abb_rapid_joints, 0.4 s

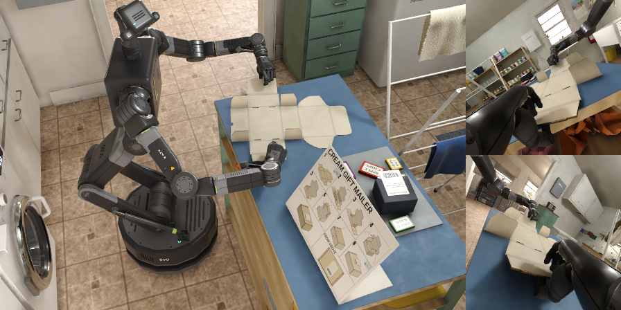R joints 47 45 -39 70 121 -71 -72, 525 -222 24, 2 51 -86, 27 82 50, 11, tips 17 28 104, 18 65 104, 6 44 72, -10 40 64, -21 39 57. L joints 42 38 -22 69 108 -81 -68, 525 226 24, 2 -51 -86, -27 82 -50, 17, tips 17 -24 106, 17 -68 107, 6 -44 73, -10 -40 65, -21 -39 59. Torso joints 280. Base. Camera 402 -1499 1412, -2 68 -73, 100 -2 -4
T_ROB_R: MoveAbsJ [47.4,45.0,-38.8,69.6,121.5,-71.5,-71.9], vmax, fine, tool0;
T_ROB_R: g_MoveTo 11.5;
T_ROB_R: Set_thumb [16.7,27.9,104.3];
T_ROB_R: Set_index [18.0,64.8,104.3];
T_ROB_R: Set_middle [6.2,44.0,71.9];
T_ROB_R: Set_ring [-9.9,40.1,63.9];
T_ROB_R: Set_little [-21.3,39.3,57.3];
T_ROB_L: MoveAbsJ [41.9,37.6,-21.6,68.6,107.8,-80.9,-68.1], vmax, fine, tool0;
T_ROB_L: g_MoveTo 17.0;
T_ROB_L: Set_thumb [17.0,-24.0,105.9];
T_ROB_L: Set_index [17.4,-68.3,106.7];
T_ROB_L: Set_middle [6.0,-43.5,73.2];
T_ROB_L: Set_ring [-10.0,-40.1,65.1];
T_ROB_L: Set_little [-21.3,-39.0,58.7];
Set_torso [279.7];
Set_base [0.0,0.0,0.0];

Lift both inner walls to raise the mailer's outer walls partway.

T_ROB_R: MoveAbsJ [46.6,44.2,-35.5,64.4,126.5,-78.5,-79.2], vmax, fine, tool0;
T_ROB_R: g_MoveTo 0.0;
T_ROB_R: Set_thumb [18.1,38.5,101.4];
T_ROB_R: Set_index [19.2,57.6,101.5];
T_ROB_R: Set_middle [6.2,43.9,67.0];
T_ROB_R: Set_ring [-9.9,40.2,59.8];
T_ROB_R: Set_little [-20.5,39.7,54.6];
T_ROB_L: MoveAbsJ [42.2,37.3,-18.9,63.5,112.7,-86.7,-74.8], vmax, fine, tool0;
T_ROB_L: g_MoveTo 10.6;
T_ROB_L: Set_thumb [17.3,-28.4,106.6];
T_ROB_L: Set_index [17.5,-61.6,107.8];
T_ROB_L: Set_middle [6.0,-43.6,74.4];
T_ROB_L: Set_ring [-10.6,-40.2,66.3];
T_ROB_L: Set_little [-21.2,-39.0,59.6];
